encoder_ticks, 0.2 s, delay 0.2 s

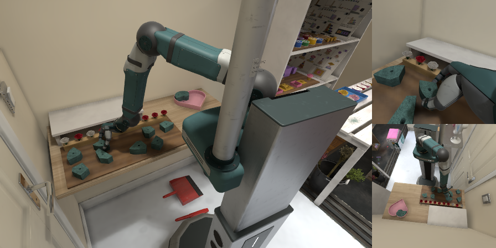R joints -45 69 98 -32 43, 465 455 44, -10 48 -87, 98 21 0, 30, tips 15 15 125, 15 75 126, 6 44 70. Torso joints 833. Base. Camera -331 417 734, 70 -36 -61, -41 -91 6
1534,2831,3158,1678,2537,30,15,15,125,15,75,126,6,44,70,833,0,0,2048

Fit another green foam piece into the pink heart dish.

1538,2870,3182,1532,2686,14,14,18,125,15,71,125,6,44,71,833,0,0,2048
